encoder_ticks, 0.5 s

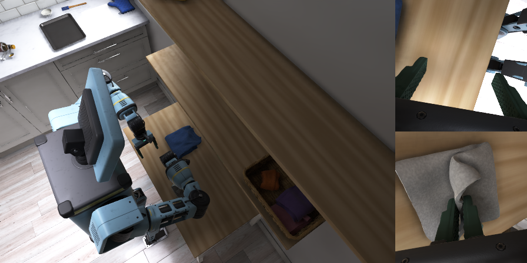R joints 71 14 -104 101 59 -108 87, 315 -115 839, 5 -52 -85, 11 -85 52, 8. L joints 80 57 -108 137 60 -54 1, 248 147 903, 1 -37 -93, -100 -9 3, 90. Torso joints 517. Base. Camera 158 -553 2236, 26 43 -87, 85 -53 -1
2855,2205,864,3191,2718,823,3033,8,2959,2692,817,3604,2731,1431,2056,90,517,0,0,2048

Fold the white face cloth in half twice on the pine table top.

2891,2200,828,3199,2752,862,3053,27,2959,2692,817,3604,2731,1431,2056,90,517,0,0,2048
